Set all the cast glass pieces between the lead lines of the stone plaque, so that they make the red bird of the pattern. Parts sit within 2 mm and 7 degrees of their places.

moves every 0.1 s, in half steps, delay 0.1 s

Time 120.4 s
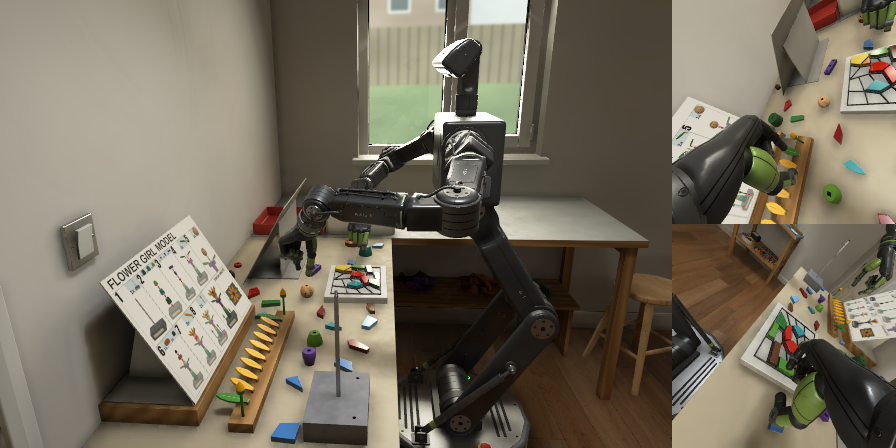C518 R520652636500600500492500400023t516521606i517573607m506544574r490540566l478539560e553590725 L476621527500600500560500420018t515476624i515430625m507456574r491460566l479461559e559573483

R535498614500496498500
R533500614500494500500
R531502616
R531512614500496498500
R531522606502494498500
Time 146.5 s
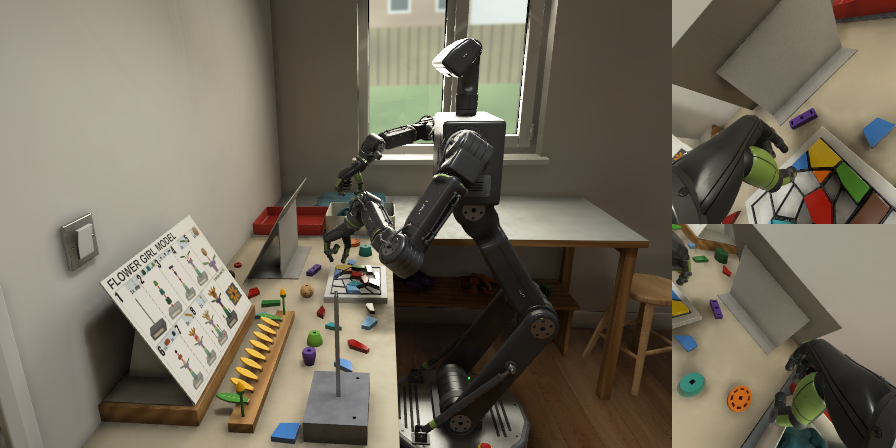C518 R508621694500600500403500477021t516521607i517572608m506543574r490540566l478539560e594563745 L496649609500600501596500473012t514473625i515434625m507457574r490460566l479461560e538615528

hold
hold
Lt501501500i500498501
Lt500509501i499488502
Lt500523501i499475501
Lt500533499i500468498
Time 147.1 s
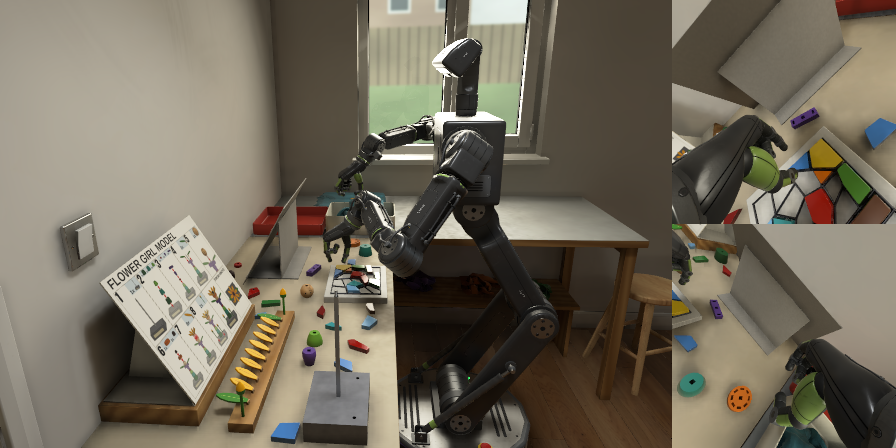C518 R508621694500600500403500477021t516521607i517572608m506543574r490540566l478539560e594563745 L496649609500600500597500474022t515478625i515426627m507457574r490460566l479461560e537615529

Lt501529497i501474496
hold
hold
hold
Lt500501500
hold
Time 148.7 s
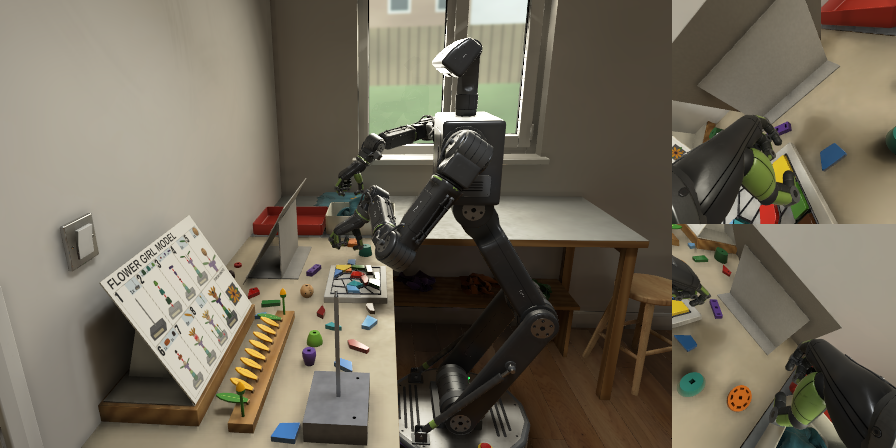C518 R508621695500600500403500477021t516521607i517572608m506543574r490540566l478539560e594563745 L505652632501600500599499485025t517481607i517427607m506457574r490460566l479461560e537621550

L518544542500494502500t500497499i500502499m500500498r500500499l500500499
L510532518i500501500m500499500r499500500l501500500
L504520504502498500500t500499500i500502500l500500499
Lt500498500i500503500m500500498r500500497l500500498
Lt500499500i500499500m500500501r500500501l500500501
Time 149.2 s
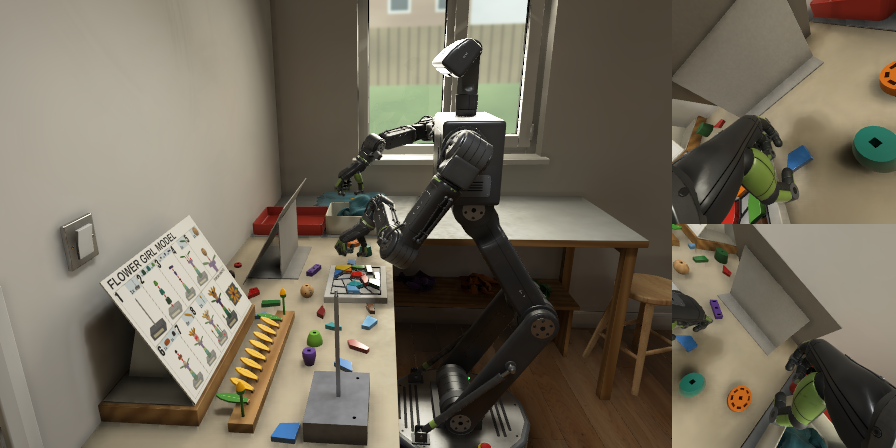C518 R508621694500600500403500477021t516521607i517572608m506543574r490540566l478539560e593563745 L509661640501600500599499489021t516479606i517429607m506456574r490460565l479461559e540624561

Lr500500501l500500501
L502498500r500500502
hold
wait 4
L502506502500502500500
L502516508
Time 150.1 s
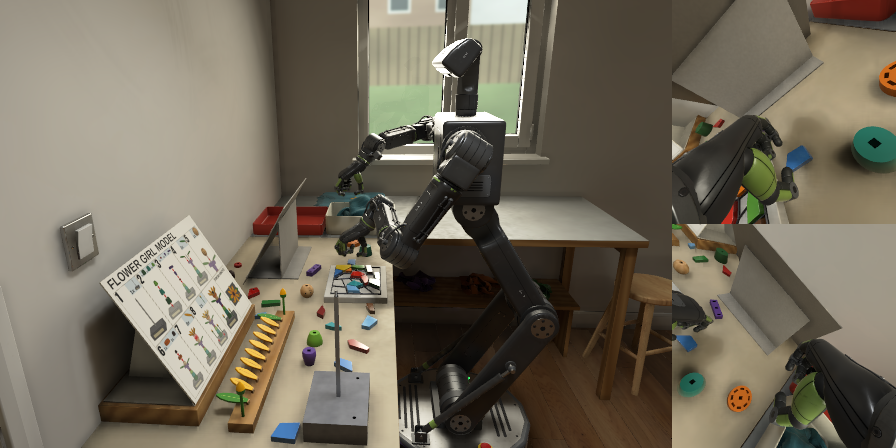C518 R508621694500600500403500477021t516521607i517572608m506543574r490540566l478539560e593563745 L509661640501600500599499489021t516477606i517428607m506456575r490460566l478461560e541624561

L502522508
L502524504
L502522500
L502518498
hold
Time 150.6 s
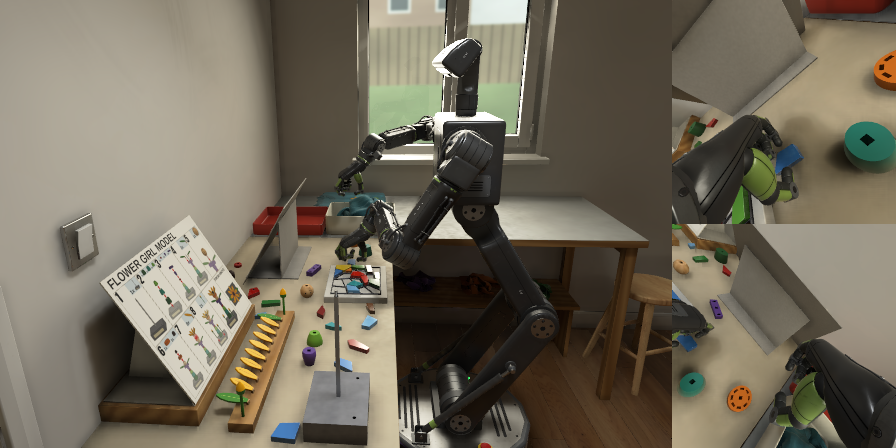C518 R508621694500600500403500477021t516521607i517572608m506543574r490540566l478539560e593563745 L509667642501600500599499489021t516477606i517428607m506456575r490460566l478461560e542625562

L502502498
hold
Lt501495500i500505500
hold
Li501505500
Li500505500
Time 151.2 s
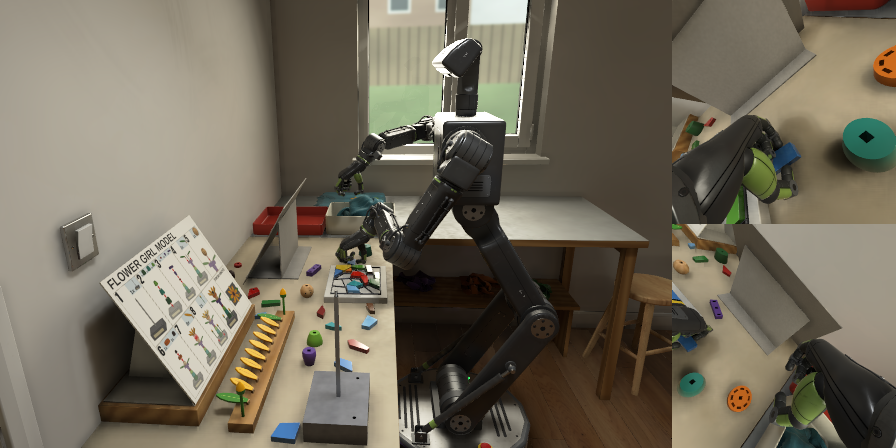C518 R508621694500600500403500477021t516521607i517572608m506543574r490540566l478539560e593563745 L509669642501600500599499489015t517474606i517432607m506456575r490460566l478461560e543625562

Lt500503500i500501500
Lt499501499i500502499m500500499r500500499l501500499
Lt500497498i501503498m500500497r500500497l501500497
Lt500495499i501505498
Lm500500497r500500497l501500497
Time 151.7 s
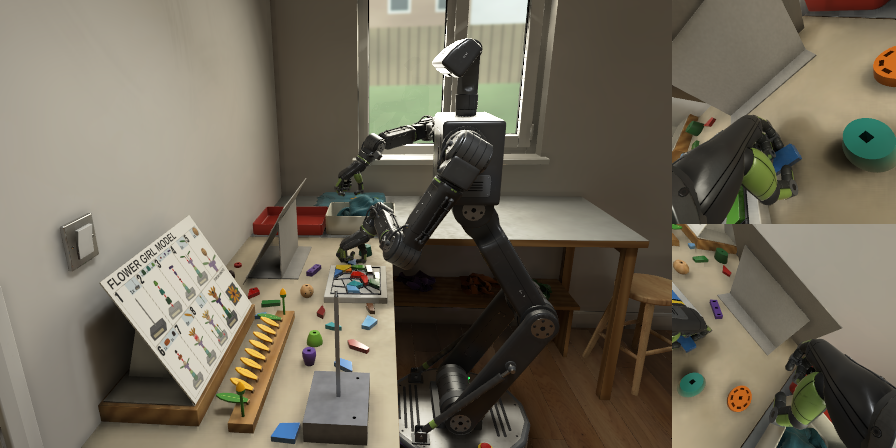C518 R508621694500600500403500477021t516521607i517572608m506543574r490540566l478539560e593563745 L509669642501600500599499489014t517474606i518435607m507456573r490460565l479461558e543625562

Lt501495499i501507498m500500497r500500497
Lm500500497r500500497l500500498
Lm500500497r500500497l500500498
Lt500495498m500500497r500499497l500500498
L500494498
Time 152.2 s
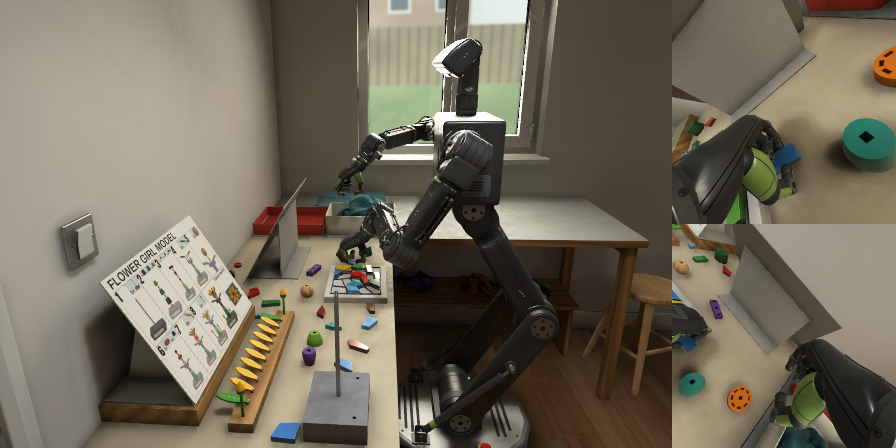C518 R508621694500600500403500477021t516521607i517572608m506543574r490540566l478539560e593563745 L509668642501600500599499489013t517473606i518434608m507456568r490460560l479461554e543625562

L500484498m500500497r500499498l500499498
L502466494
L504450486500496500500e486492494
L506440464500490500500m500499498r500499499l500499499e486492482
L507436438500484500500
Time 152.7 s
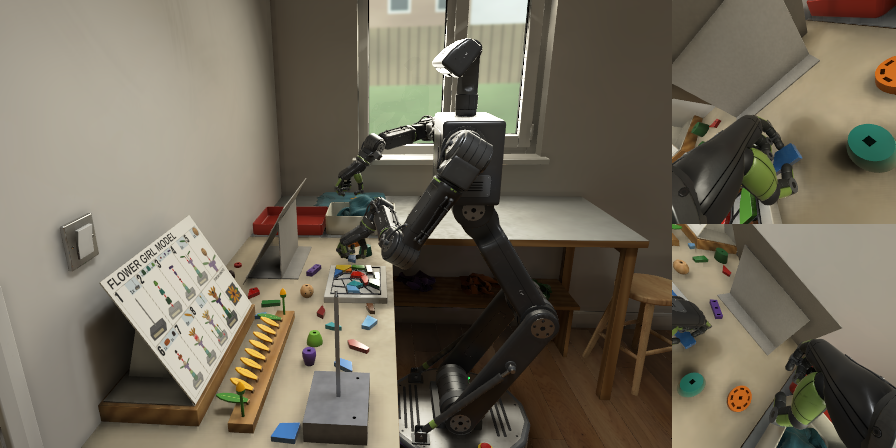C518 R508621694500600500403500477021t516521607i517572608m506543574r490540566l478539560e593563745 L509662641501600500599499489013t517473607i518434608m507456564r490459557l479460552e541624561

L511444414500478500500
L515460396500474500500r499499499l500499499
L517478386500472500500e519504426
L517490384498472500500e525500420
L515498384498472500500e531498418
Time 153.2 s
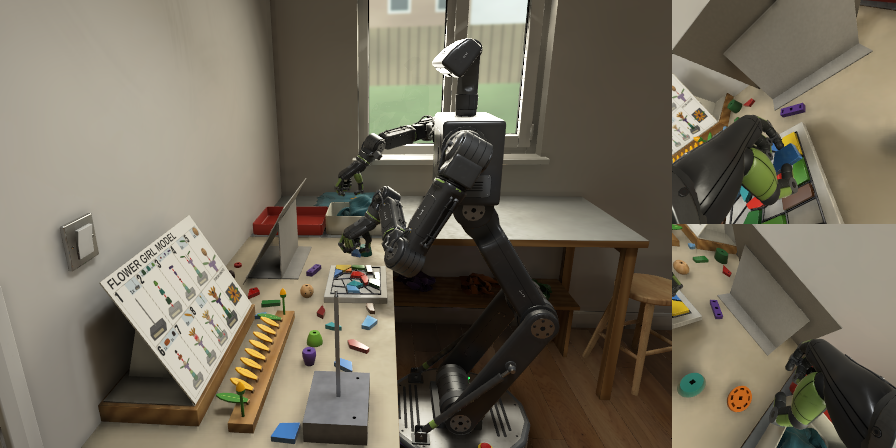C518 R508621694500600500403500477021t516521607i517572608m506543574r490540566l478539560e593563745 L512650618500600501600500510013t517473607i518434608m507455563r490458556l478458551e543625546

L515500384500472500500e537494414
L515506386500472500500e541490414
L515512392498472500500e545484417
L513524406498476500500e543482429
L509534432500482500500
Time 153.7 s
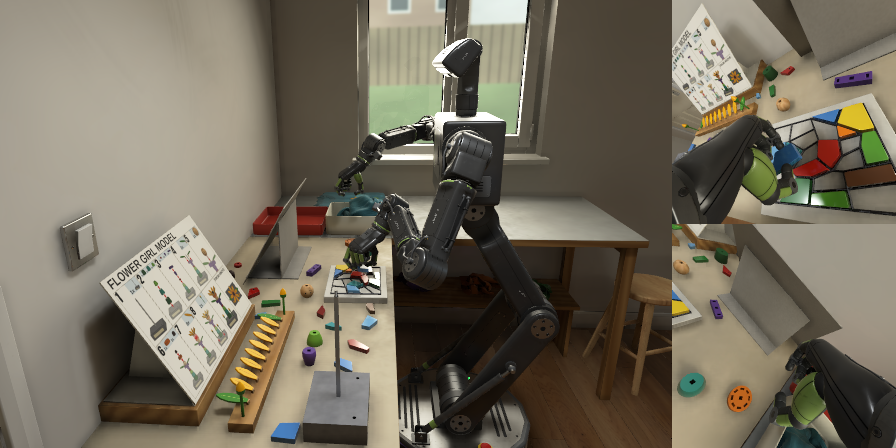C518 R508621694500600500403500477021t516521607i517572608m506543574r490540566l478539560e593563745 L515651588500600501594500535013t517473607i518434608m507455563r490458556l478458551e553622523

L508534460500488500500
L504526482
L502514494
hold
hold
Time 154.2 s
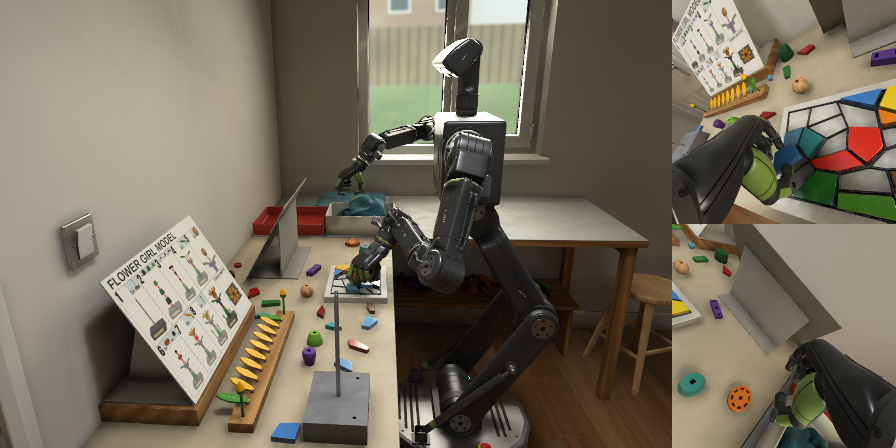C518 R508621694500600500403500477021t516521607i517572608m506543574r490540566l478539560e594563745 L517659578500600501590500544013t517473607i518434608m507455563r490458556l478458551e560620515

hold
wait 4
L500504498
L500508498
L502510498
L502510498
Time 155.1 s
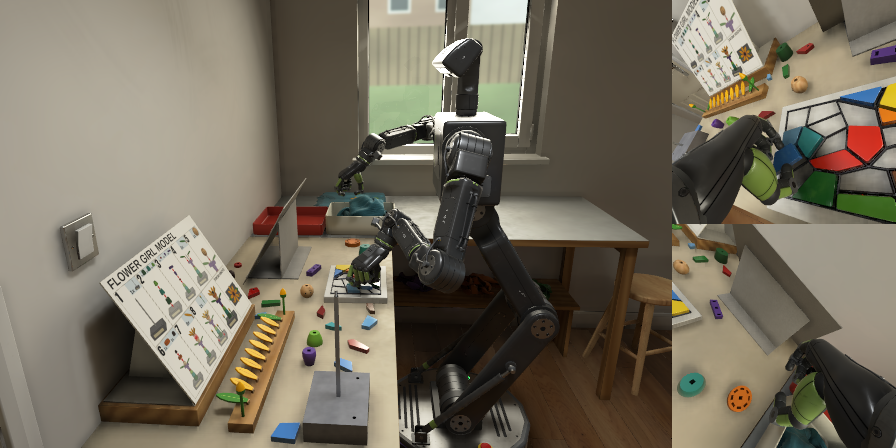C518 R508621694500600500403500477021t516521607i517572608m506543574r490540566l478539560e594563745 L516660578500600501590500543013t517473607i518434608m507455563r490458556l478458551e560620515

L502510498
L500508498t500496498i501505498
L500504500t500499499i500502499
Lt500501500i500499500
Lt499504500i499497500
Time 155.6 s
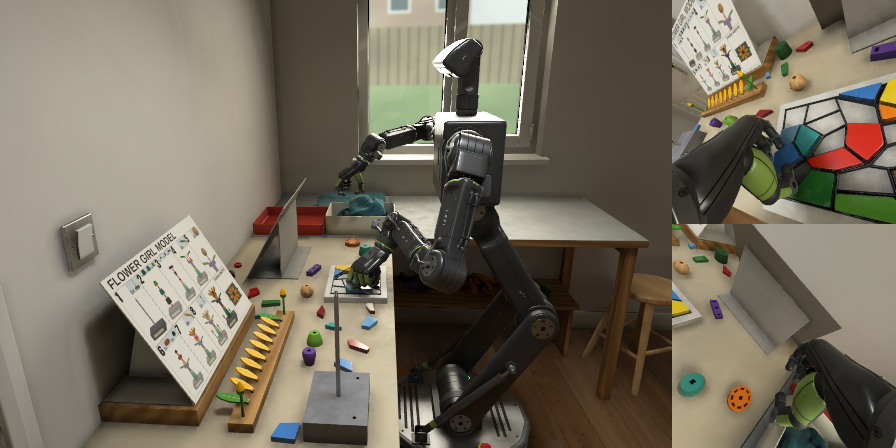C518 R508621694500600500403500477021t516521607i517572608m506543574r490540566l478539560e594563745 L516662578500600501590500543014t518473607i518434607m507455563r490458556l478458551e561621515

Lt499504500i499496501
Li500496501
hold
Li500497501
Li499497501
hold
Li499497502
hold
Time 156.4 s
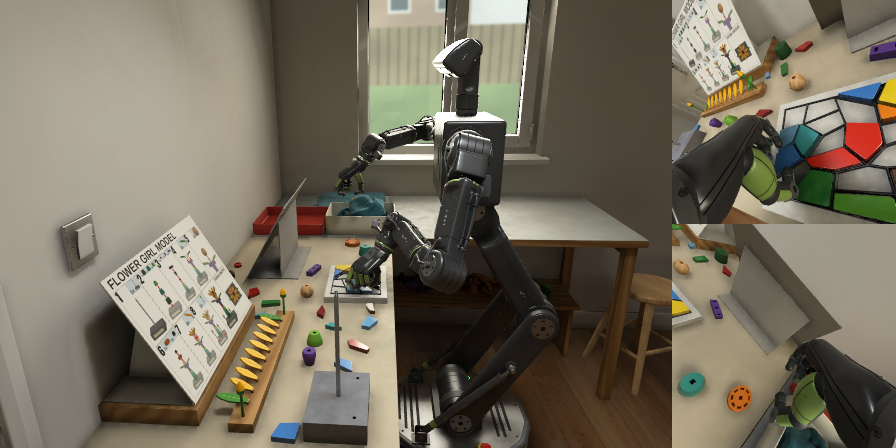C518 R508621694500600500403500477021t516521607i517572608m506543574r490540566l478539560e594563745 L517662578500600501590500543020t517477607i517430607m507455563r490458556l478458551e561621515

hold
L500496494t500498499i500500501m500501511r500502510l501503509
L498492488500496498500t500496499i500503500m500501510r500502509l501503508
L488486470500490498500t501493498i501506498m500500503r500500503l501501503
L477480450500482500500t501494499i501506498m500500497r500500497l501499498
L467484422500474500500t500502501i500499501m500500503r500500503l500500502e500470460
L457492402500468500500t500503501r500501503l500501503e503460450
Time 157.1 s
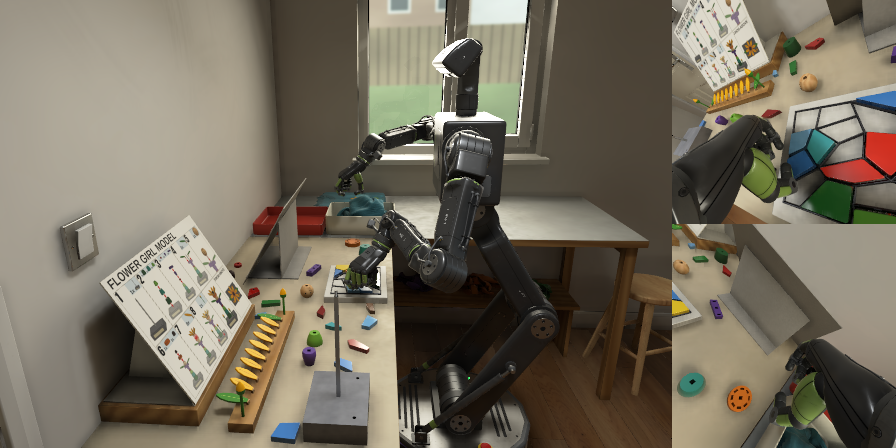C518 R508621694500600500403500477021t516521607i517572608m506543574r490540566l478539560e594563745 L514660572500600500587499550011t517471605i518435606m507456569r490459562l479460556e561619512

L451496391500466500500e507458450
L451498389500466500500r500500501l500500501e509460456
L453500393500466500500e506466462
L457502400500468502500e504470472
L465506420500474502500
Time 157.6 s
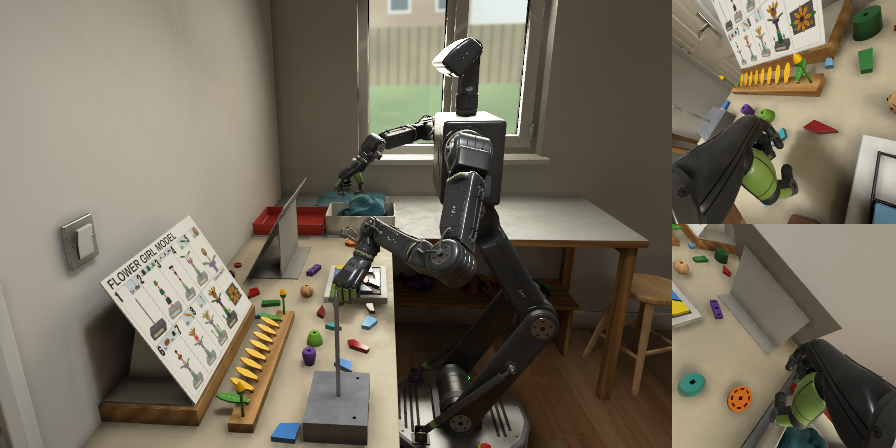C518 R508621694500600500403500477021t516521607i517572608m506543574r490540566l478539560e594563745 L501659545501600501568499574015t517474606i517432608m507456574r490460566l478461559e563608500

L475508442498480500500
L490510470498488500500
L496506490
hold
hold
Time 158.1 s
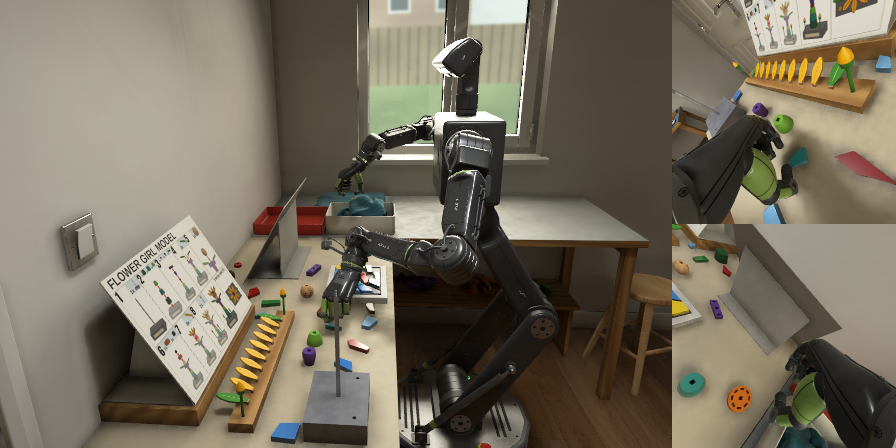C518 R508621694500600500403500477021t516521607i517572608m506543574r490540566l478539560e594563745 L495661532500600501555499583015t517474606i517432608m507456574r490460566l478461560e563606498

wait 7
L502498502
hold
hold
hold
L498508502502502500500
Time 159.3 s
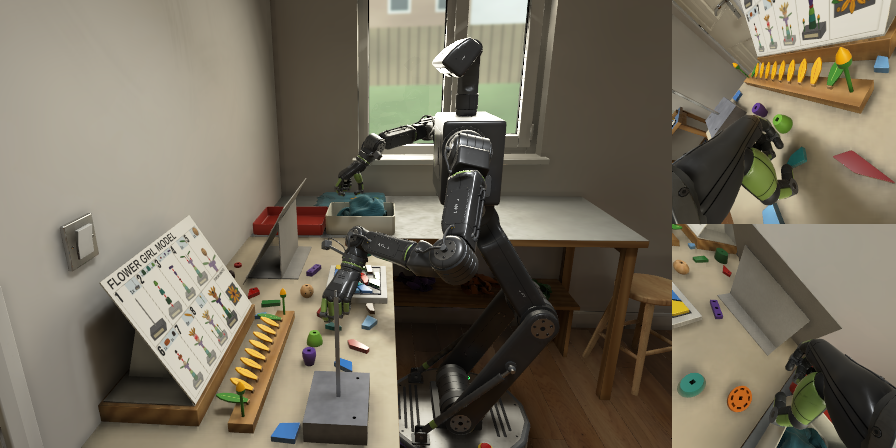C518 R508621694500600500403500477021t516521607i517572608m506543574r490540566l478539560e593563745 L495661532500600500555500583015t517474606i517432608m507456574r490460566l478461560e563606498

L494518506502504500500
L494524506
L494524504
L498522500
L502518500
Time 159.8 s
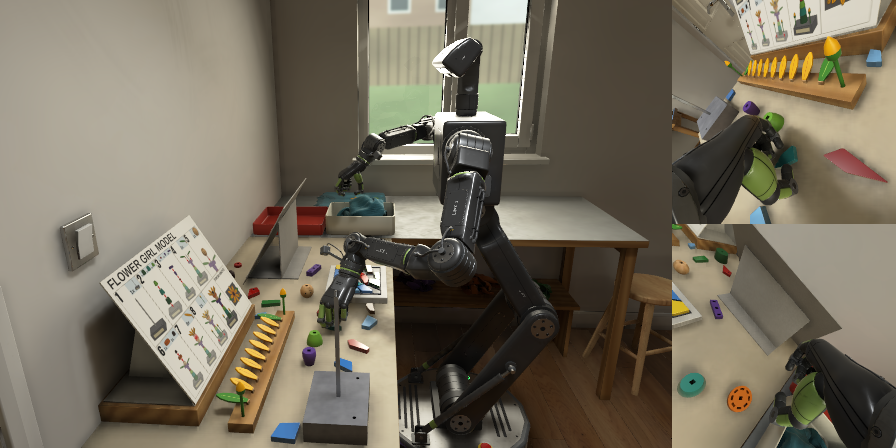C518 R508621694500600500403500477021t516521607i517572608m506543574r490540566l478539560e594563745 L494667534500600501557499582015t517474606i517432608m507456574r490460566l478461560e563608500

L502510498
hold
hold
L502498500t500495501i500505500
hold
Lt500496500i501505500
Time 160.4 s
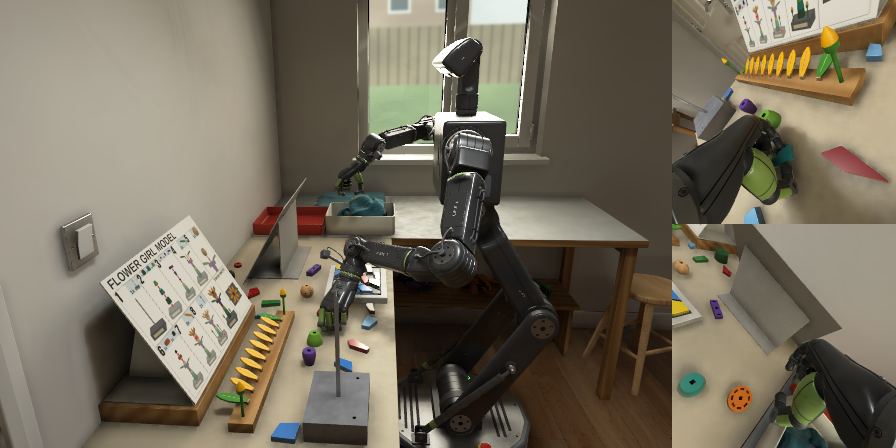C518 R508621694500600500403500477021t516521607i517572608m506543574r490540566l478539560e594563745 L494669534500600501557499582013t517473606i517434608m507456574r490460566l478461560e563609501

Li501505500
Lt500501500i500501500
Lt500501499i500502499m500500499
Lt500497498i500504497m500500497r500500497l501499498
Lt501495497i501505497
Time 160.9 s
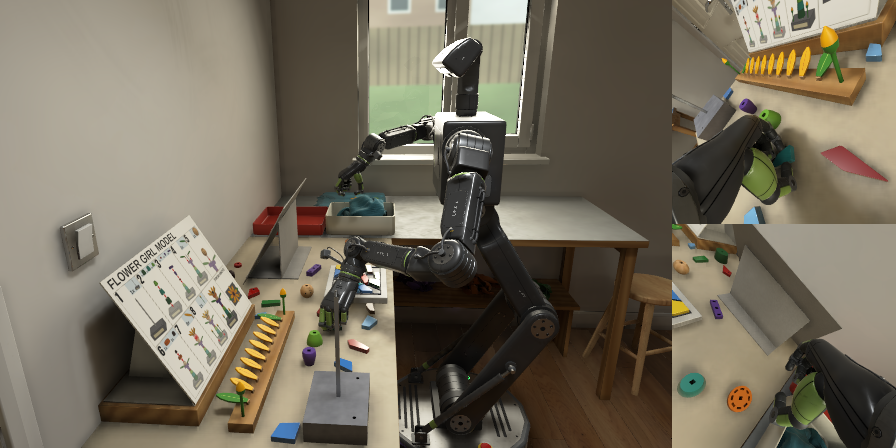C518 R508621694500600500403500477021t516521607i517572608m506543574r490540566l478539560e594563745 L494669534500600501557499582009t517471607i518438608m507456574r490460566l478461560e563609501

Lm500500497r500500497l501499497
Lt501495498i501506498m500500497r500500497
Lm500500497l500500498
Lm500500497r500500497l500500498
Lt500496498i501507497m500500497l500500498
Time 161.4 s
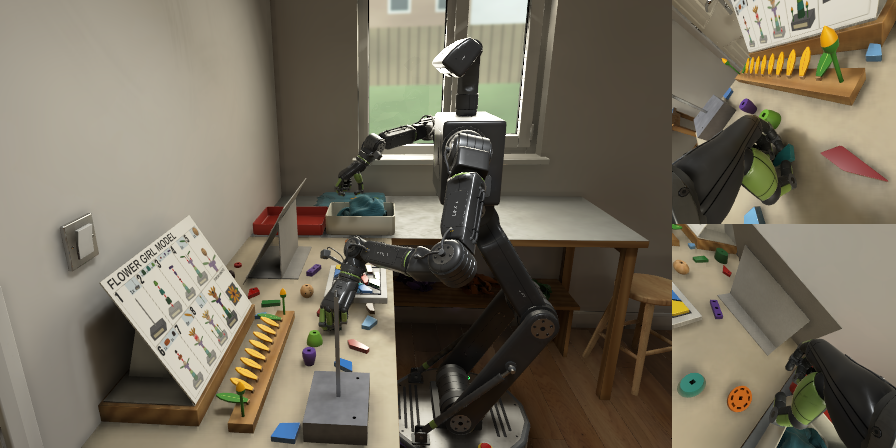C518 R508621694500600500403500477021t516521607i517572608m506543574r490540566l478539560e594563745 L494669534500600501557499582006t518468606i518439608m507456569r490460561l479460556e563609501

L500496498m500500497r500499497l500499498
L500488498
L502476500500502500500m500500497r500499498l500499498
L506460510500504500500
L510450524500508500500
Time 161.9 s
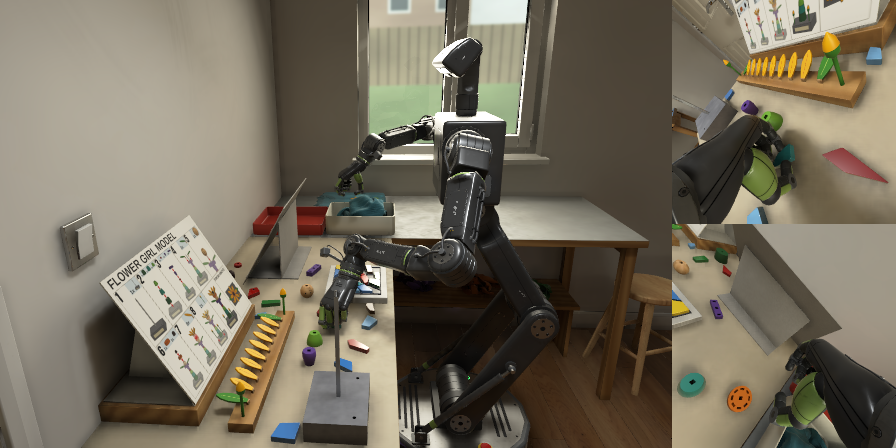C518 R508621694500600500403500477021t516521607i517572608m506543574r490540566l478539560e594563745 L494667534500600501557499582006t518468606i518439608m507456565r490459558l478459553e563608500

L517458552500516500500m500499499r500499499l500499499e486500504
L525472580500524500500e482514518
L531486600500528500500e482528534
L533496610500530500500e483536546
L535498614500532500500e481540554
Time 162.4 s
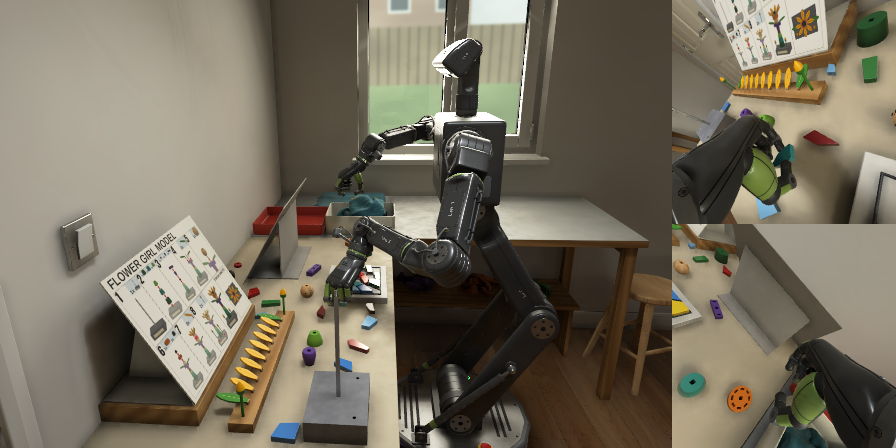C518 R508621694500600500403500477021t516521607i517572608m506543574r490540566l478539560e594563745 L499658550500600501570499571006t518468606i518439608m507455563r490458556l478458551e559611503

L537500614500532500500e481540558
L535498612500532500500e479536564
L535498612500532500500e479532568
L535498614500532500500e479530572
L537500612502530500500e479528574
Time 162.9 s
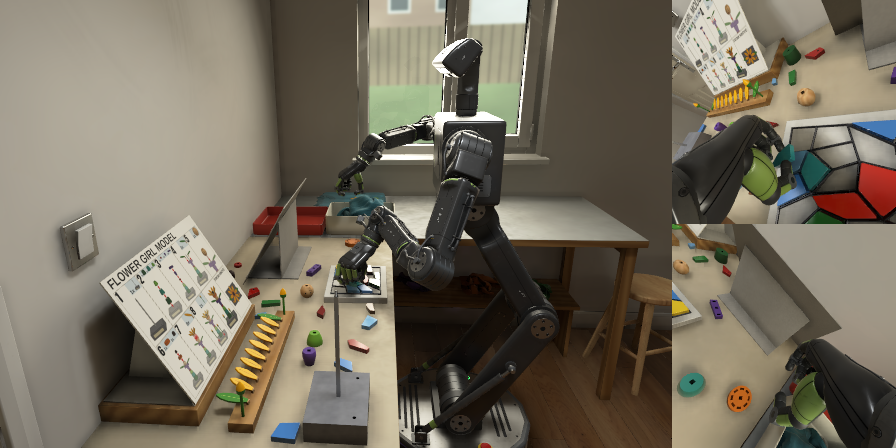C518 R508621694500600500403500477021t516521607i517572608m506543574r490540566l478539560e593563745 L508658580500600500588500547006t518468606i518439608m507455562r490458556l478458551e554621520

L535500608502530500500e481522574
L533502600500530500500e485518570
L525502580500524500500e489510556
L519504554502518500500e492506536
L510504526502510500500
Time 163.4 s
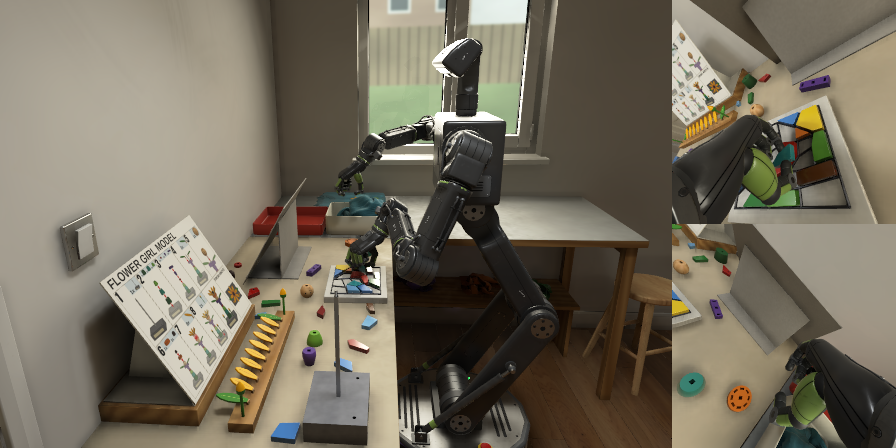C518 R508621695500600500403500477021t516521607i517572608m506543574r490540566l478539560e593563745 L516658608500600500597500523006t518468606i518439608m507455562r490458556l478458551e549626539

L506504508
hold
hold
L500498498
hold
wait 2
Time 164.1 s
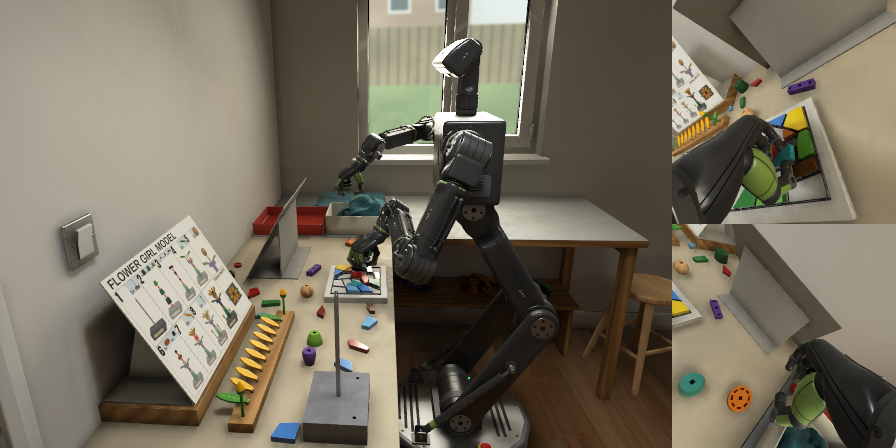C518 R508621694500600500403500477021t516521607i517572608m506543574r490540566l478539560e593563745 L517659612500600500598500518006t518468606i518439608m507455562r490458556l478458551e549627541

hold
hold
hold
L502498496t499496498r500499499
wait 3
L500502496
L500506494
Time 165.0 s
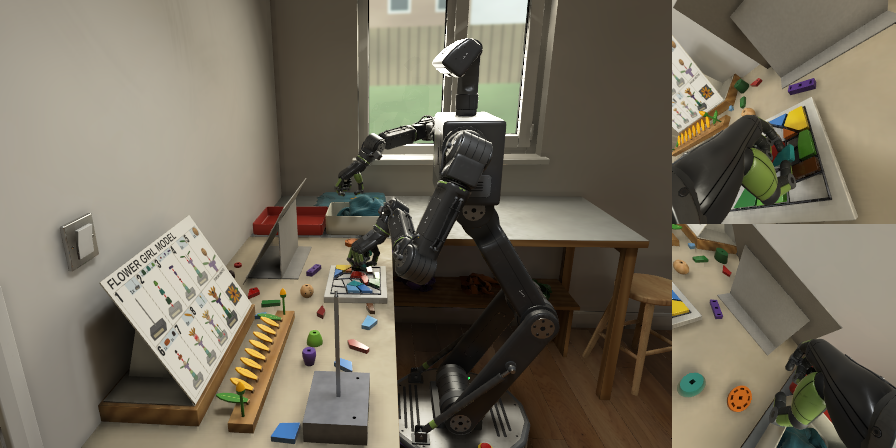C518 R508621694500600500403500477021t516521607i517572608m506543574r490540566l478539560e593563745 L518659612500600500598500518006t518468606i518439608m507455562r490457556l478458551e549627541

L500508494
L502508496
L502508498
L502506500t500497499i501506497
L502504498t500499500i500502499
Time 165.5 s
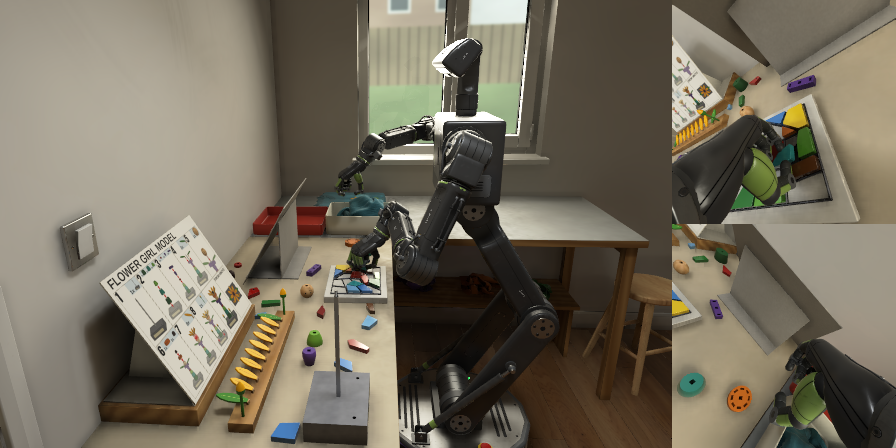C518 R508621694500600500403500477021t516521607i517572608m506543574r490540566l478539560e593563745 L517662611500600500598500518006t518468606i518439608m507455562r490457556l478458551e550627539

Lt500501500i500499500
L502500498500500498500t500504500i500497500
Lt500505501i500496499
Li500497500
Lt500502500
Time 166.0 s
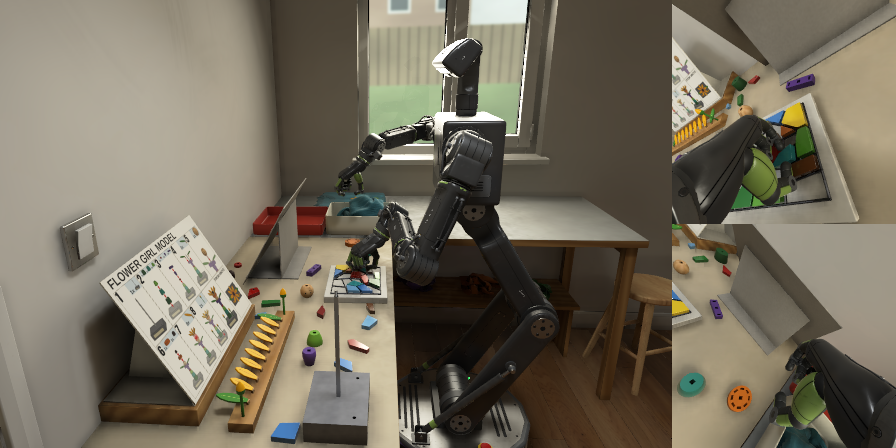C518 R508621694500600500403500477021t516521607i517572608m506543574r490540566l478539560e593563745 L517662611501600500598499518011t518471606i518436608m507455562r490457556l478458551e550627540

L502500498t500502500
hold
Li499500500
hold
hold
L500494494t499504501i499496500m500501505r500502504l501502503
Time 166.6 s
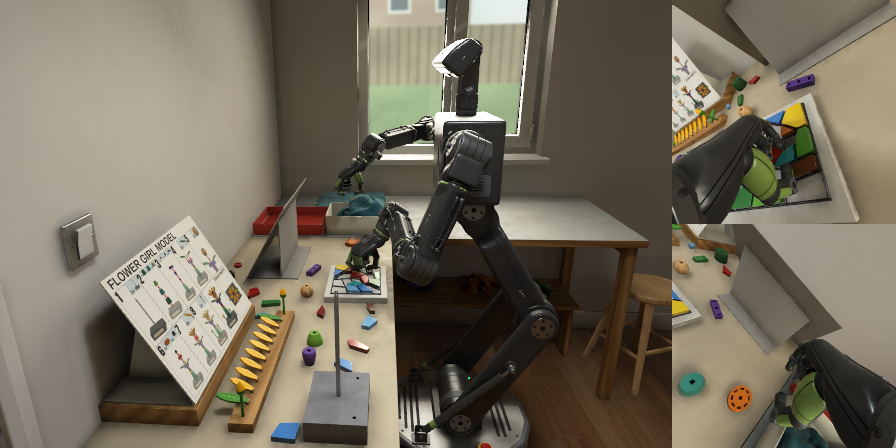C518 R508621694500600500403500477021t516521607i517572608m506543574r490540566l478539560e593563745 L517662611501600500598499518014t518473606i517434608m507455562r490457556l478458551e550627540

L498490488500504500500t499505501i499495500m500501506r500501503l501503504
L486484466502516500500t499502501m500500506r500502506l500501503
L473480438502530500500t500499500i500499500m500500506l501502503
L457484410500542502500i500501500m500500505l501502503e487432372
L445492397500552502500m499501504r500500502l501501503e492406356
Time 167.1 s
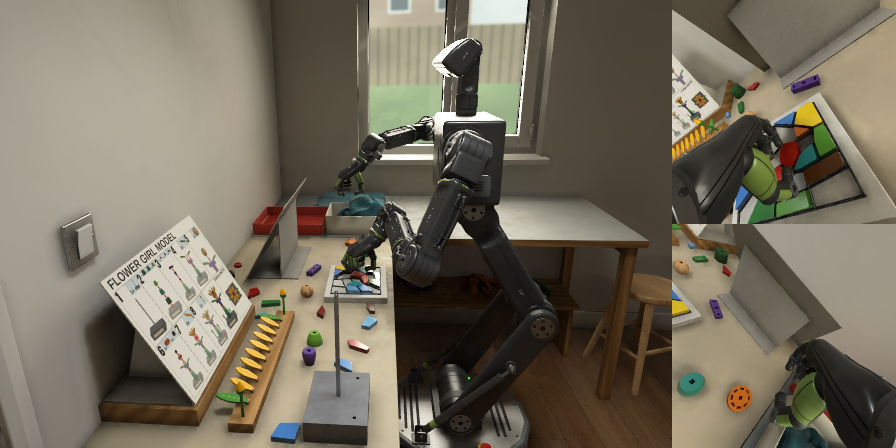C518 R508621694500600500403500477021t516521607i517572608m506543574r490540566l478539560e593563745 L513659602501600500600499503018t517476607i517430608m507456571r490460562l479461556e549623529

L433498397502556500500r500500502
L425498405502556498500m500500501r500500502
L417496417502554500500r500500502l500500501
L413496429502554500500l500500501
L409498443502552500500
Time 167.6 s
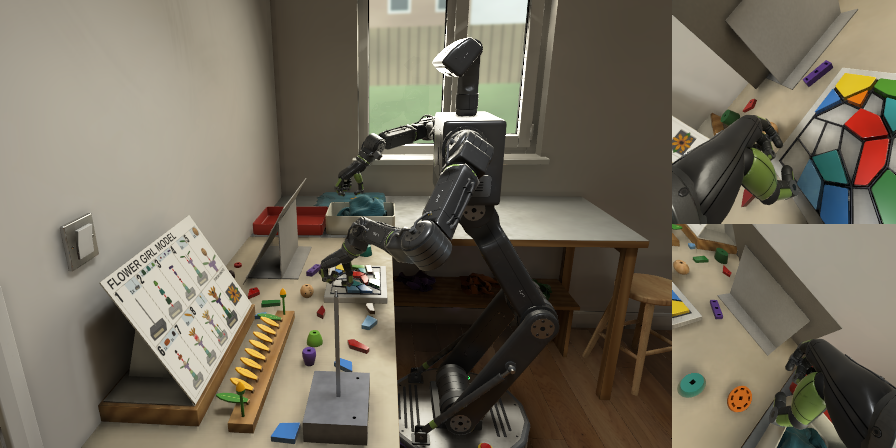C518 R508621694500600500403500477021t516521607i517572608m506543574r490540566l478539560e594563745 L494659577501600500589499454017t517475606i517431608m506456574r490460565l479461559e548597499

L409496455502548502500
L410496465502544502500
L410496475502540502500
L412498481500540502500
L414498489500540500500
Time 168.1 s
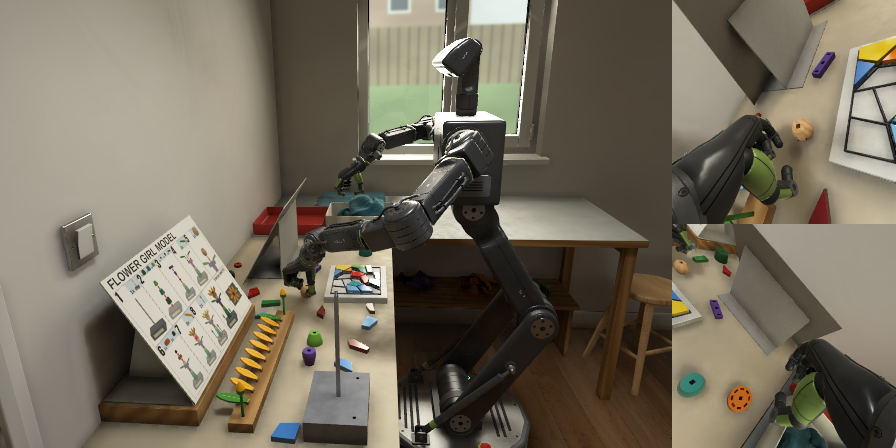C518 R508621694500600500403500477021t516521607i517572608m506543574r490540566l478539560e594563745 L469659568501600501562500422017t517475606i517431608m506456574r490460566l479461559e537585499

L412498497500540500500
L418500503500538502500
L430504505500534502500
L446508505500528502500
L466508502500518502500
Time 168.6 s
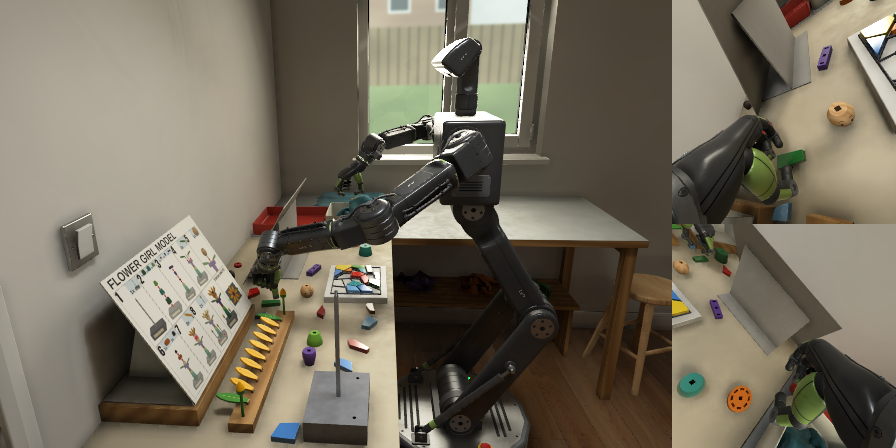C518 R508621694500600500403500477021t516521607i517572608m506543574r490540566l478539560e594563745 L448660568501600502532501405017t517475606i517431608m506456574r490460566l479461559e522590520

L486506498
L498502496
hold
hold
hold
